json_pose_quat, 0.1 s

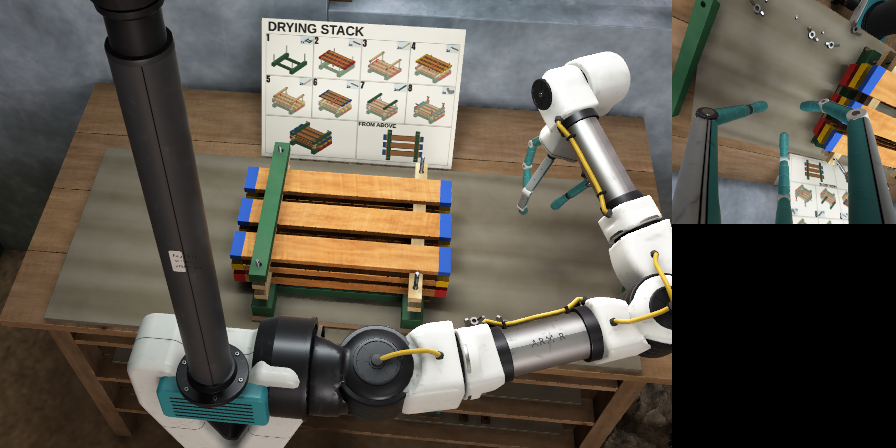R 507 -471 191, -2 12 -99, 15 98 12, 57, tips 0 -35 200, 30 18 199, -30 17 199. Base. Camera -393 -212 1302, 59 7 -81, 10 -99 -1
{"arm": {"position": [0.507, -0.471, 0.191], "rotation": [0.012, -0.073, -0.995, -0.060], "gripper": 0.057, "thumb": [0.000, -0.035, 0.200], "index": [0.030, 0.018, 0.199], "middle": [-0.030, 0.017, 0.199]}, "base": [0.000, 0.000, 0.000]}

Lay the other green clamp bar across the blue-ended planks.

{"arm": {"position": [0.512, -0.539, 0.188], "rotation": [0.012, -0.082, -0.995, -0.062]}}
